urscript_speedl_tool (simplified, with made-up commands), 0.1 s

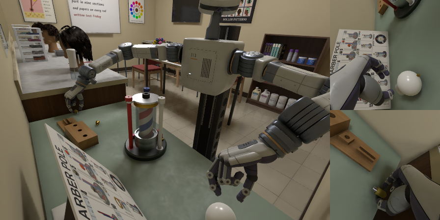R -491 445 880, 0 100 0, -69 0 -73, 17, tips 16 24 124, 15 69 126, 6 43 74, -10 40 66, -22 39 60. L 165 336 272, -14 92 -36, 93 -1 -37, 33, tips 15 -23 124, 23 -71 125, 6 -71 125, -10 -40 66, -21 -39 59. Base. Camera 470, 2 44 90, 100 -5 0

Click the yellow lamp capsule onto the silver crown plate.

right: speedl(in_tool([0.000, -0.010, 0.005, 0.00, 0.00, 0.00]), a=5)
right: rq_move(209)
right: set_thumb([0.000, 0.000, 0.000])
right: set_index([0.000, 0.000, 0.000])
right: set_middle([0.000, 0.000, 0.000])
right: set_ring([0.000, 0.000, 0.000])
right: set_little([0.000, 0.000, 0.000])
left: speedl(in_tool([0.000, 0.000, 0.000, 0.00, 0.00, 0.00]), a=5)
left: rq_move(166)
left: set_thumb([0.000, 0.000, 0.000])
left: set_index([0.000, 0.000, 0.000])
left: set_middle([0.000, 0.000, 0.000])
left: set_ring([0.000, 0.000, 0.000])
left: set_little([0.000, 0.000, 0.000])
set_base([0.000, 0.000, 0.00])
